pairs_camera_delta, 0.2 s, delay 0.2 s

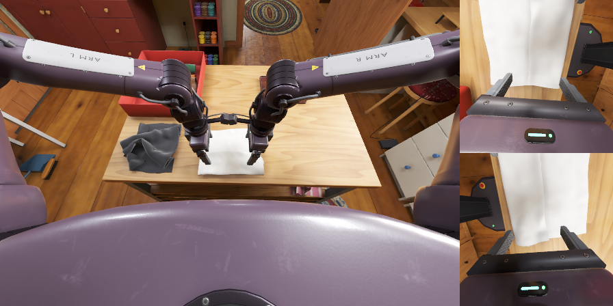R 71 -16 590, -14 46 88, 0 -89 46, 100. L -77 -17 591, 14 46 88, 0 89 -46, 100. Base. Head 0 63. Camera 603, 0 -46 -89

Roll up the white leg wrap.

R: position x=+0 y=+7 z=+4 rotation rx=+1.8 ry=+0.0 rz=+0.0 grip=-6 | L: position x=+0 y=+9 z=+3 rotation rx=+1.8 ry=+0.2 rz=-0.1 grip=-6 | base forward=+0 left=+0 turn_left=+0.0 | head pan=+0.1 tilt=+0.0
